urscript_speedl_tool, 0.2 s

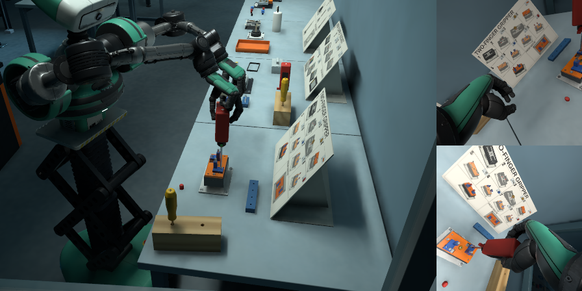R 19 610 1074, -12 94 -32, 98 7 -16, 37, tips 11 18 124, 22 69 124, 7 71 125, -10 43 56, -21 37 54. L 57 675 1351, 1 100 -1, -90 1 44, 11, tips 15 -35 125, 24 -63 126, 7 -58 125, -9 -41 61, -21 -39 55. Base. Camera 883, 0 55 83, 100 0 0

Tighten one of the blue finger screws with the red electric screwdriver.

speedl(in_tool([0.007, -0.007, -0.007, 0.00, 0.00, 0.00]), a=5) # right
rq_move(196) # right
set_thumb([0.000, 0.000, 0.000]) # right
set_index([0.000, 0.000, 0.000]) # right
set_middle([0.000, 0.000, 0.000]) # right
set_ring([0.000, 0.000, 0.000]) # right
set_little([0.000, 0.000, 0.000]) # right
speedl(in_tool([0.000, 0.000, 0.000, 0.00, 0.00, 0.00]), a=5) # left
rq_move(227) # left
set_thumb([0.000, 0.000, 0.000]) # left
set_index([0.000, 0.000, 0.000]) # left
set_middle([0.000, 0.000, 0.000]) # left
set_ring([0.000, 0.000, 0.000]) # left
set_little([0.000, 0.000, 0.000]) # left
set_base([0.000, 0.000, 0.00])
